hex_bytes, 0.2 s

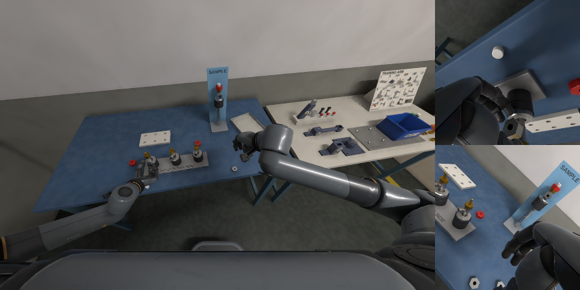R 99 485 337, -1 100 0, -37 0 93, 43, tips 17 17 123, 26 77 124, 6 76 124, -13 40 67. L -336 606 354, -19 0 98, -38 -92 -7, 35, tips 17 -21 123, 26 -73 124, 6 -73 124, -13 -40 66. Base. Head 0 52. Camera 697, 0 79 62, 100 0 0

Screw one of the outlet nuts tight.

8008008008008008008DF8008008008008008008008008008008008007F17F68007EE7EF5D3A29800800800800800800800800800800800800800800800800800
